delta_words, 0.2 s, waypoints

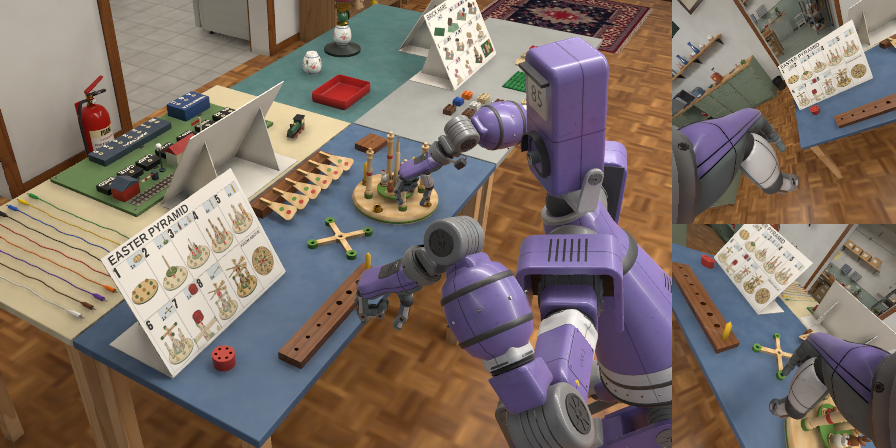R 194 1025 1541, -3 100 1, -100 -3 9, 25, tips 15 19 124, 15 75 125, 6 43 74, -10 40 66. L 76 825 885, 0 100 0, 97 0 -26, 24, tips 15 -19 124, 15 -75 126, 6 -43 74, -10 -40 66. Base. Camera 1167, 0 58 81, 100 0 0

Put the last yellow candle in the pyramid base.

R left 44 down 1 near 49 cw 13t500500500i500500500m500500499r500500500 L right 0 tipaway 0 open 1i500500499m500500500r500500500 B500500500
